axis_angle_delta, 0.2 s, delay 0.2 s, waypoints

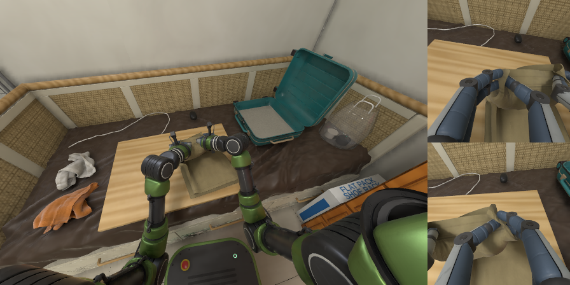R 607 -32 205, 81 19 -56, 21 -98 -4, 0, tips 0 -5 144, 12 5 148, -12 16 144. L 569 88 212, 82 13 -55, 18 -98 3, 0, tips 0 14 145, 12 -1 146, -12 -3 146. Base. Head -8 48. Camera 111 -11 720, 66 -9 -75, -14 -99 0

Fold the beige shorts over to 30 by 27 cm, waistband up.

right position: -5.8 -1.4 -2.7; rotation: 0.26 -0.92 0.30 1.0; thumb: 0.0 1.1 -0.5; index: 0.0 -1.5 -0.7; middle: 0.0 0.0 0.0
left position: -6.0 -1.5 -2.8; rotation: 0.25 -0.94 0.25 1.1; thumb: 0.0 -2.9 -1.7; index: 0.0 2.3 -1.4; middle: 0.0 2.1 -1.2
base: 0.0 0.0 0.0
head: 0.1 0.0
